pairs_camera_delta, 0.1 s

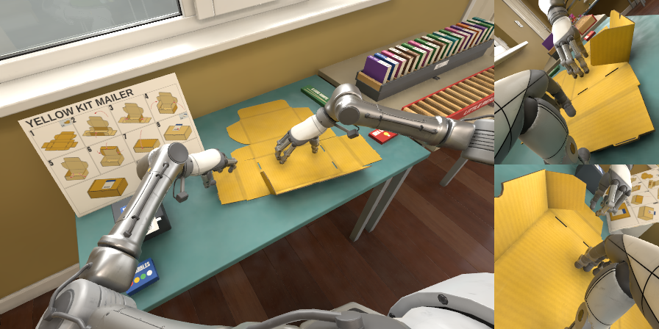R 169 -30 862, -1 55 83, -97 19 -14, 104, tips 9 -11 133, 25 108 136, 7 113 135, -11 113 131. L -73 38 809, 25 42 87, -79 61 -6, 31, tips 14 -16 124, 17 -79 123, 6 -47 80, -11 -43 71. Base. Camera 649, -7 -66 -75

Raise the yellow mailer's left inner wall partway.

R: position x=+4 y=+14 z=+12 rotation rx=-0.6 ry=+0.4 rz=-1.0 grip=-13 thumb thumb_x=+2 thumb_y=+12 thumb_z=+3 index index_x=+3 index_y=-10 index_z=+2 middle middle_x=+0 middle_y=+0 middle_z=+0 ring ring_x=+0 ring_y=+0 ring_z=+0 | L: position x=+5 y=-8 z=-4 rotation rx=+1.0 ry=+1.3 rz=-0.6 grip=-15 thumb thumb_x=+2 thumb_y=-14 thumb_z=-3 index index_x=+0 index_y=+0 index_z=+0 middle middle_x=+0 middle_y=+0 middle_z=+1 ring ring_x=+0 ring_y=-1 ring_z=+0 | base forward=+0 left=+0 turn_left=+0.0
